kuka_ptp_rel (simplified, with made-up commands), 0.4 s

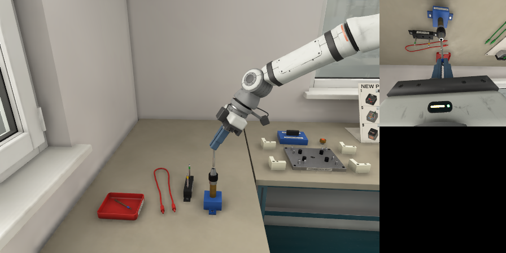R joints 7 25 97 34 36 -62, 698 0 229, 46 28 -84, -53 85 -1, 5. Torso joints 464. Camera 424 706 603, 42 -82 -38, -89 -45 -2

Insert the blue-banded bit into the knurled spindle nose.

PTP_REL {A1 0.04, A2 0.57, A3 0.65, A4 0.98, A5 -0.99, A6 -1.23}
GRIP(0.4)
